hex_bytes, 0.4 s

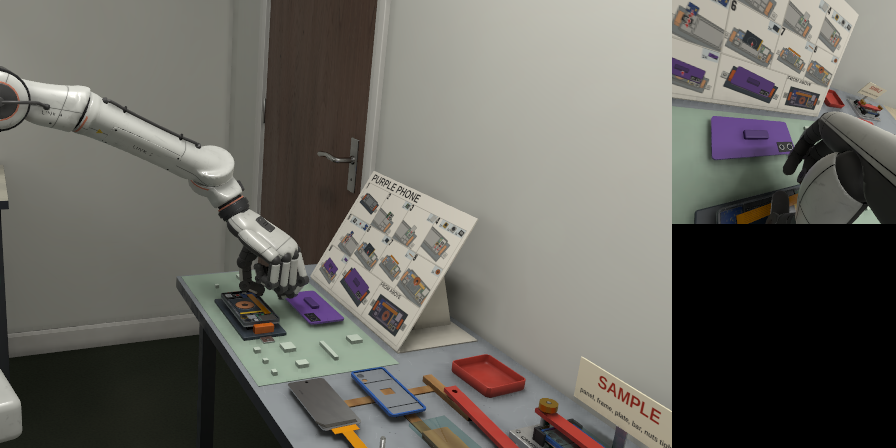R -93 571 1381, -1 100 1, 97 1 -24, 13, tips 24 42 155, 24 91 157, 9 62 105, -14 57 94, -30 55 84. Base. Camera 1395, 2 28 96, 100 -8 0

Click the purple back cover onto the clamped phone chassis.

9A1A7D83881F7D72F5E9980380F7F77FE8168068017FE8107F47FF7FC802807808800800800
